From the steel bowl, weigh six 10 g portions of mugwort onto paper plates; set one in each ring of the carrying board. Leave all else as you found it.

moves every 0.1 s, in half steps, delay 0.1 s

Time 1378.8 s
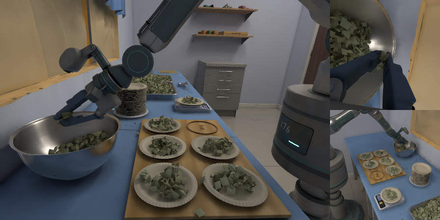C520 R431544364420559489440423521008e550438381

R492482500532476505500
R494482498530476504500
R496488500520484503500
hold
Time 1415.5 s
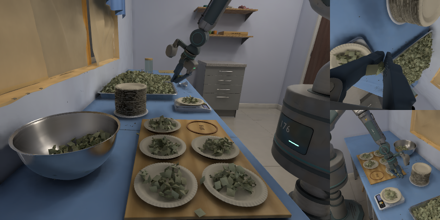C520 R511542497459585533434448554004e584413439

hold
hold
hold
hold
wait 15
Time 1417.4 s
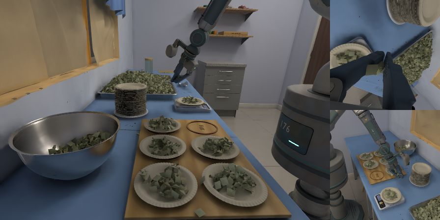C520 R511542497459585533434448554004e584413439

hold
hold
hold
hold
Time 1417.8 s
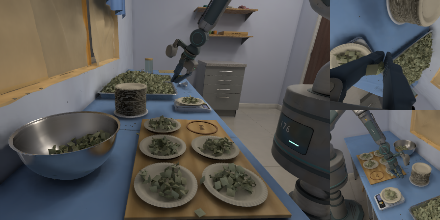C520 R511542497459585533434448554004e584413439

hold
hold
hold
hold
hold
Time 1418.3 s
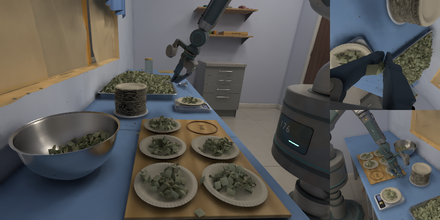C520 R511542497459585533434448554004e584413439

hold
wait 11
R507500502
R512506505499502498500
R523514512496504495500
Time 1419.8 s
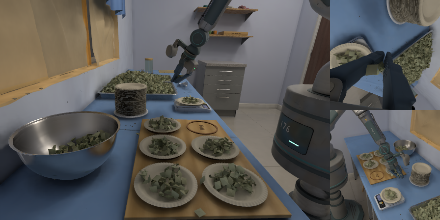C520 R512543497459585533434448554004e584413439

R530522517493506495500
R541528520492506494500
R547534523491506492500
R550536525491508492500
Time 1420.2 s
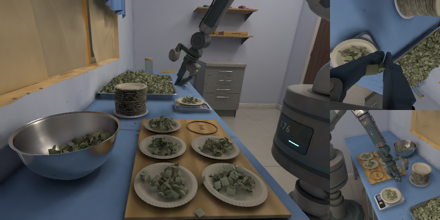C520 R518548501465588532434453559004e584415442

R550538525492508491500
R550540521493508493500
R546542519493508493500
R537546514494506494500
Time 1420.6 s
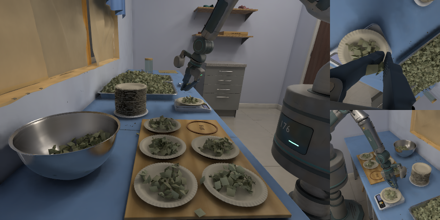C520 R527556506471592528435460565004e585419448

R523548508496504496508
R509532505493502493500
R500508506487500488526
R492492512483500484500
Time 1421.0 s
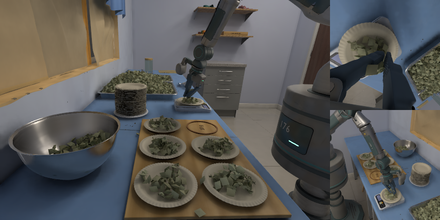C520 R530565508476594524435466568004e583425454

R486490515483500484540
R481494520485500486532
R478496520491500492519
R481496520496500496500
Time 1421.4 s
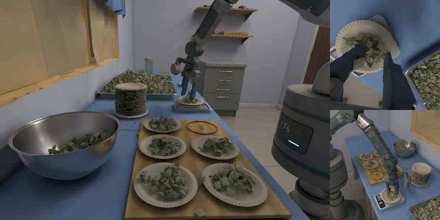C520 R527564512487598513432481571052e581430456

R485496516
R492498509
R497498503
hold
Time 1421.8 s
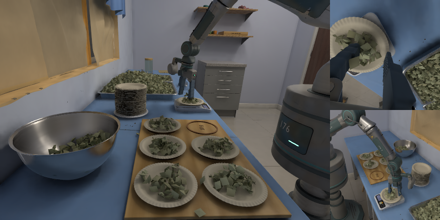C520 R524564515488599512432483571060e579433458

hold
hold
hold
R501496501
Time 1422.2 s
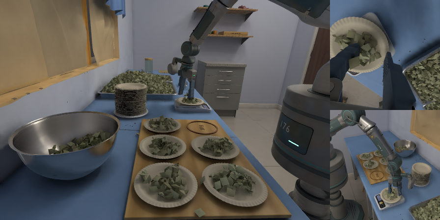C520 R524564515488599512432483571060e579433458

hold
hold
hold
hold
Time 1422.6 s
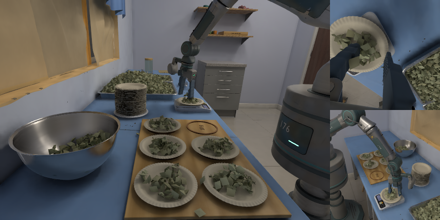C520 R524564515488599512432483571060e579434458

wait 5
R500502503494500495512
R499508510488500489524
R495514514485500486500
R492514512485500486518
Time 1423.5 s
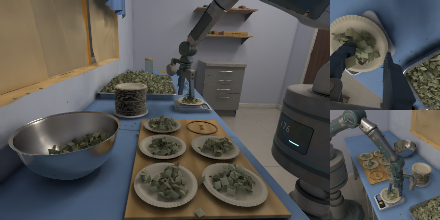C520 R524565516493599507431490572081e578437459

R496512504485500486500
R500510497485500486500
R503506497490500490500
hold
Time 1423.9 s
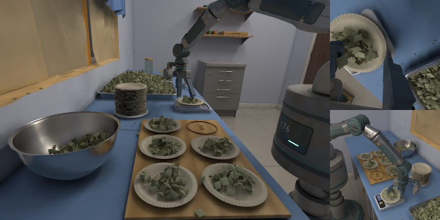C520 R523568518503600497431504572088e575447463

hold
hold
hold
hold
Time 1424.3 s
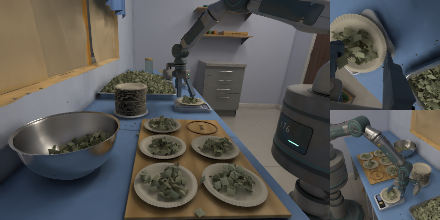C520 R523568518503600496431505572088e574449464

R500486503513490498496
R500474506525480499490
R504464504533476501500
R511466500530474502493
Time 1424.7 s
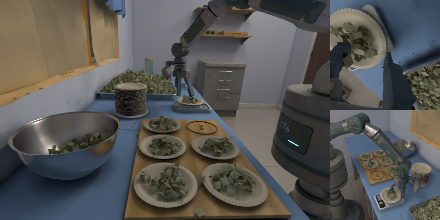C520 R522566519504600507425498566078e574445461

R523474496525474502500
R531482491521474501493
R537484486518474501500
R535484484517474503493
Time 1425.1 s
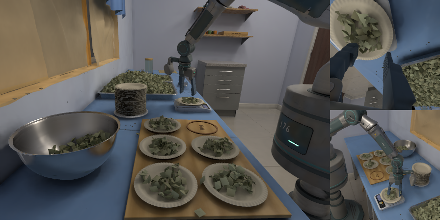C520 R527561518499597524415487551064e577434455

R536484483515474505500
R536486482513474507493
R536486482509474509500
R533486481507476510494
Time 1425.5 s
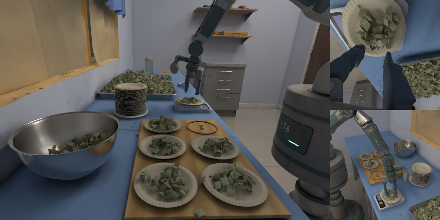C520 R533559515490594533408479532050e582425452

R532486478505476513500
R533486480505478513491
R529488486504482511500
R523492485501488510500
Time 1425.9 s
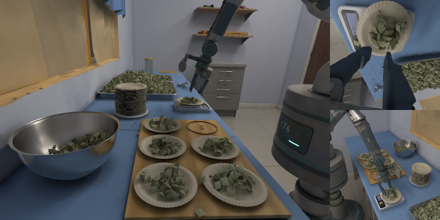C520 R540556511476591533406470516035e589418451

R518496483498490509500
R520498481498488509494
R527496483497486513500
R534498485496484517500
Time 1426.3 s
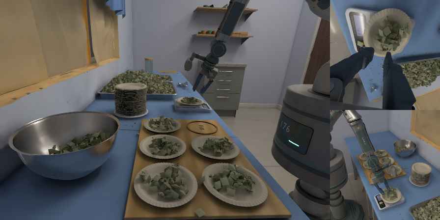C520 R543556509468589531407464508029e593415452

R540502486494484520500
R538508487491484520496
R537512490489486522500
R535514493489486522500
